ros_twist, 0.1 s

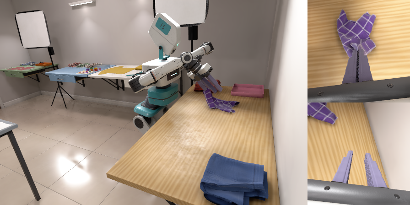R 567 -260 999, 58 33 -74, 80 -35 48, 30. L 410 -19 909, 58 5 -81, 9 -100 0, 2. Base. Camera 862 -1292 1369, -54 75 -38, 83 56 -8

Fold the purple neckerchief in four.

right_twist: {linear: {x: 0.000, y: 0.000, z: 0.000}, angular: {x: 0.00, y: 0.00, z: 0.00}}
right_gripper: {position: 0.030}
left_twist: {linear: {x: -0.096, y: -0.009, z: -0.101}, angular: {x: -0.04, y: 0.29, z: 0.00}}
left_gripper: {position: 0.002}
cmd_vel: {linear: {x: 0.000, y: 0.000}, angular: {z: 0.00}}
